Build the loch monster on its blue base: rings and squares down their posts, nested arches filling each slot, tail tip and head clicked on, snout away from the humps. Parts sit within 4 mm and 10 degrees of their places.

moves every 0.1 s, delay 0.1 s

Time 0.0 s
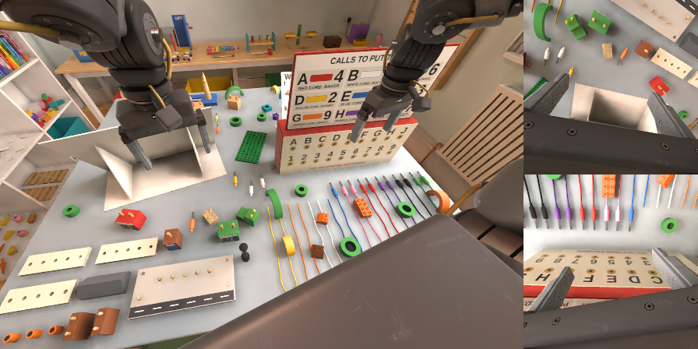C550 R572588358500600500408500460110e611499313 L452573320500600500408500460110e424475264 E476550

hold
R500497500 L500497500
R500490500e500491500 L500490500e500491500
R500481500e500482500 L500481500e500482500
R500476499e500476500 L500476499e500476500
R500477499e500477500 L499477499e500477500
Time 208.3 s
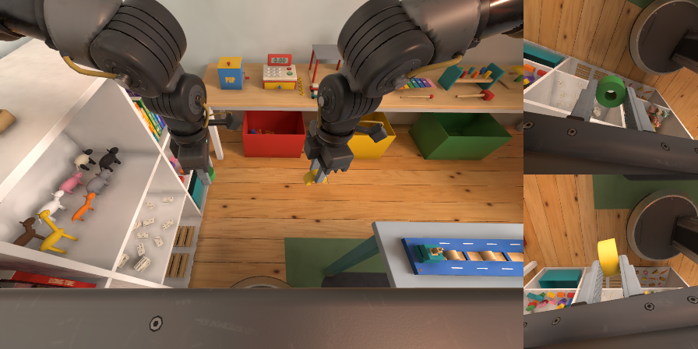C555 R529599317500600500520500402024e586506312 L461599316500600500514500401037e404508312 E500555

B560500502
B557500501
B553500501
B548500501
B544500501
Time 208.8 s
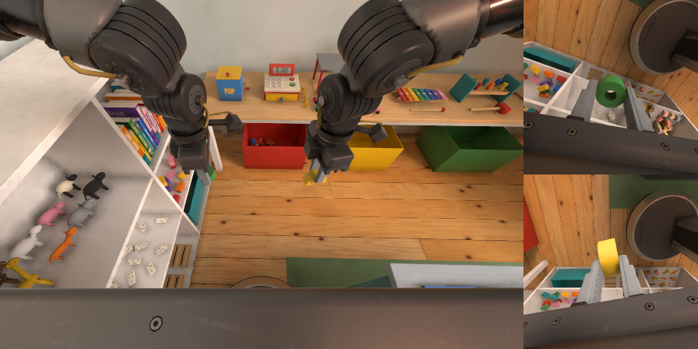C555 R529599317500600500520500402024e586506312 L461599316500600500513500401037e404508313 E500555

B540500501
B536500501
B530500501
B526500501
B520500501
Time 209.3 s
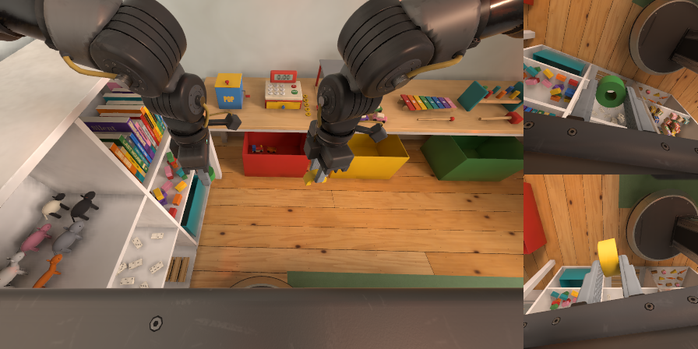C555 R529599317500600500520500402024e586506313 L461599316500600500513500401037e404508314 E500555

B516500501
B510500501
B505500500
hold
hold
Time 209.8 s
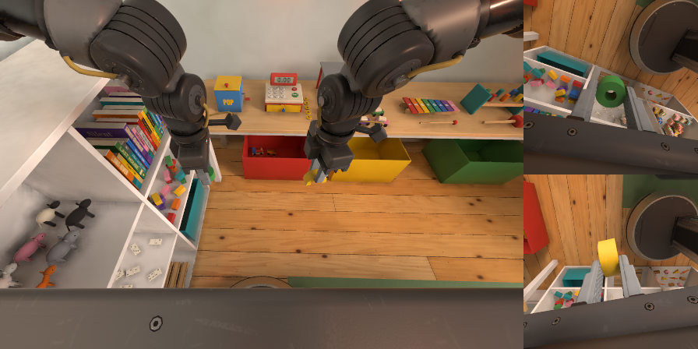C555 R529599317500600500520500402024e586506315 L461599316500600500513500401037e404508315 E500555

hold
hold
hold
B501500498
B505500495
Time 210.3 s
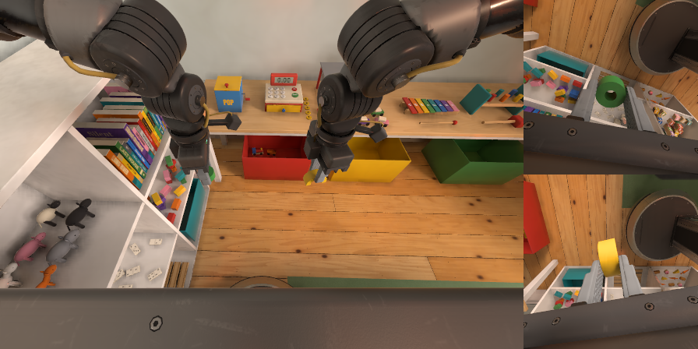C555 R529599317500600500520500402024e586506315 L461599316500600500513500401037e404508315 E500555

B509500490
B513500485
B517500479
B521499475
R501500500 B526499470
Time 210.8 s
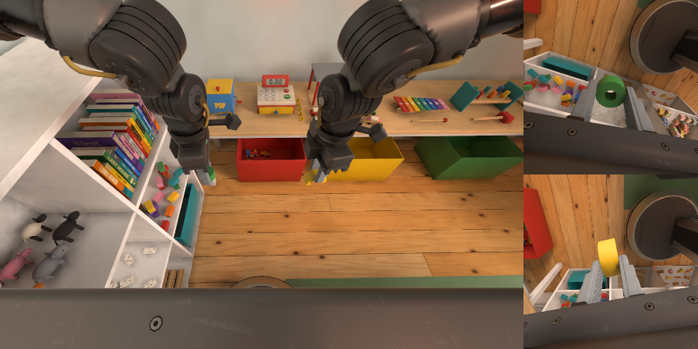C555 R529599317500600500520500402024e585506315 L461599317500600500513500401037e403508314 E500555

L501500500 B530499467
B533499464
B538499458
L501500501 B541498453
B545498448
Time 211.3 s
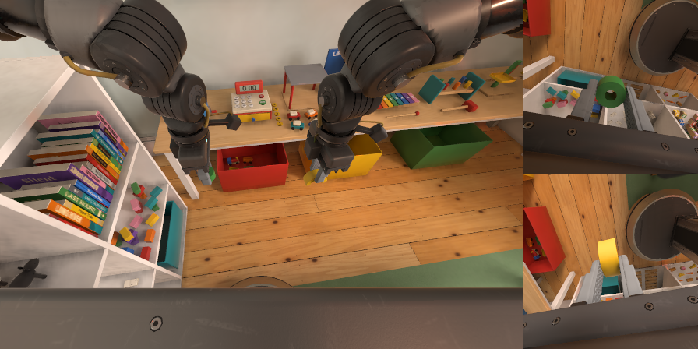C555 R529599317500600500520500402024e585506315 L462599317500600500514500401037e403508312 E500555

B548497446
B552497443
B555497440
B557497438
R501500500 B560496433
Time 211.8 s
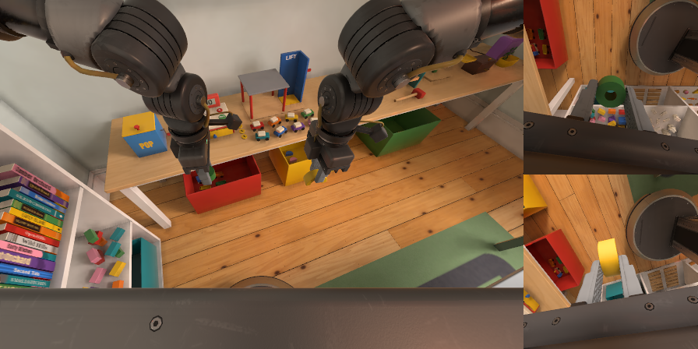C555 R529599317500600500520500402024e584506314 L462599317500600500514500401037e402508310 E500555

B563496430
B565496429
B567495426
B569495422
B571495422
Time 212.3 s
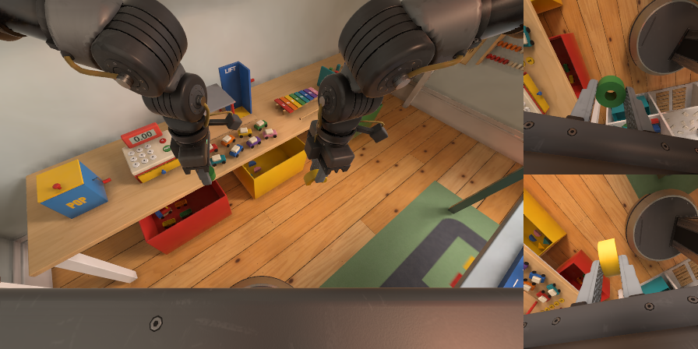C555 R529599317500600500520500402024e587506315 L462599317500600500514500401037e405508316 E500555

R502500500 B572494421
B574494418
B575494418
L502500500 B576494418
B576494416
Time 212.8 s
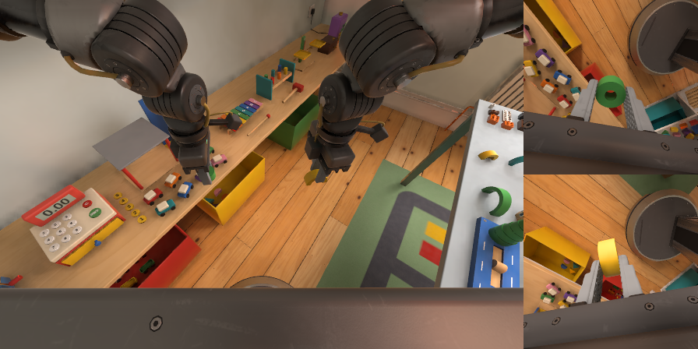C555 R529599317500600500520500402024e587506315 L462599317500600500513500401037e405508316 E500555

R501500499 B578493414
B578493413
B578493415
B575494418
B575493418
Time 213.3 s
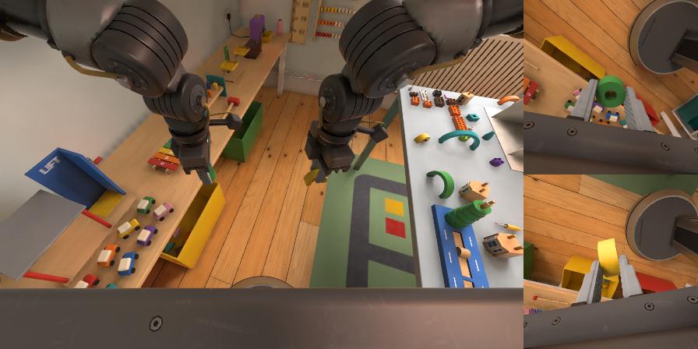C555 R529599317500600500520500402024e583506313 L462599316500600499513500401037e402508308 E500555

B575493418
B575493418
B572494422
B572494423
B570494425
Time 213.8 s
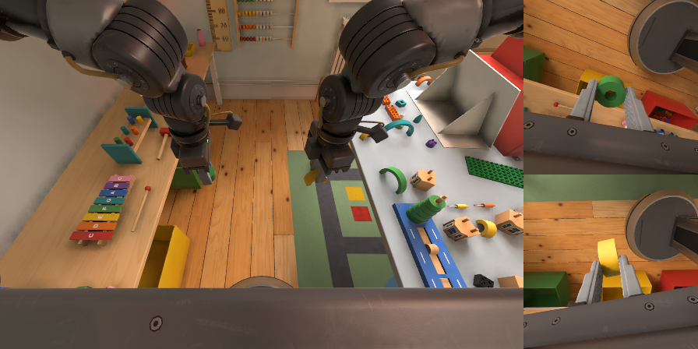C555 R529599317500600500520500402024e587506315 L462599316500600500513500401037e405508315 E500555

B568494427
L501499499 B565495431
B563495434
B561496437
B558496441
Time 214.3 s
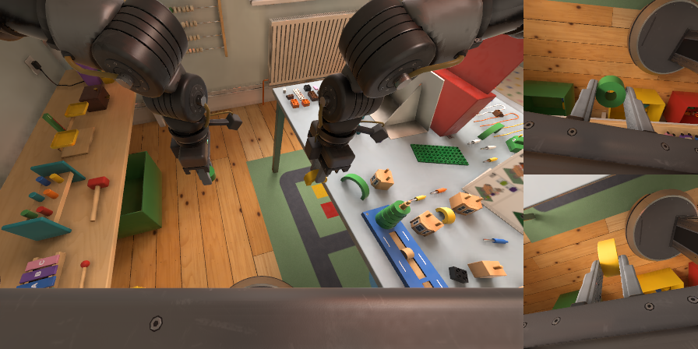C555 R529599317500600500520500402024e587506315 L462599316500600500513500401037e405508315 E500555

B555497443
R500499499 B552497445
B548497451
B546498453
B542498459
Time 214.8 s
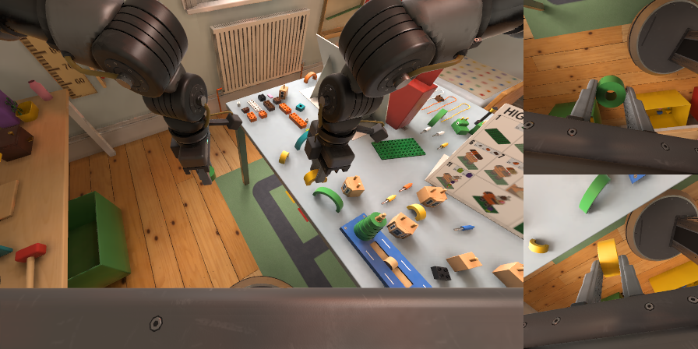C555 R529599317500600500520500402024e586506315 L462599316500600500513500401037e405508315 E500555

B539499461
L499499499 B535499465
B531499469
B527499473
B523500479
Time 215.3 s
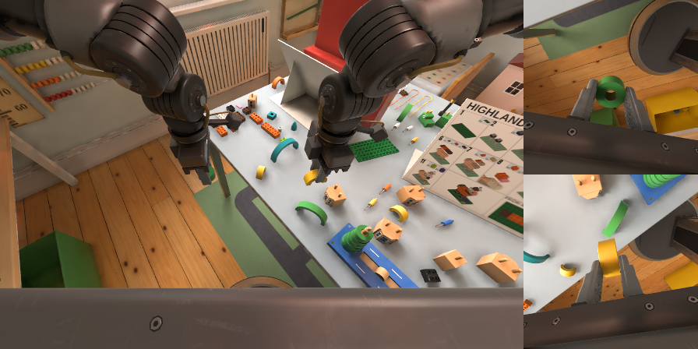C555 R529599317500600500520500402024e585506314 L461599316500600500513500401037e403508313 E500555

R499500499 B518500483
R498499499 B515500485
L499500499 B510500489
B506500492
hold
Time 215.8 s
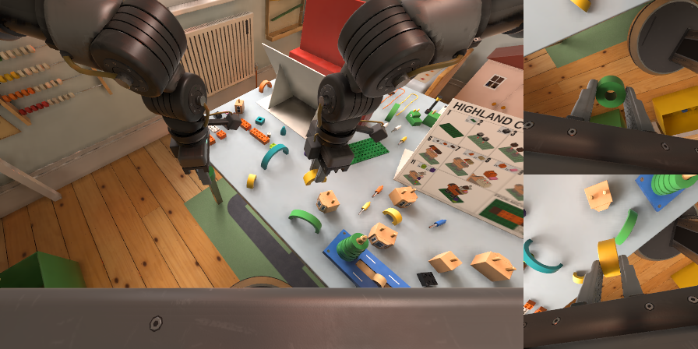C555 R529599317500600500520500402024e586506315 L461599316500600500514500401037e404508315 E500555

hold
hold
hold
L500500500
hold
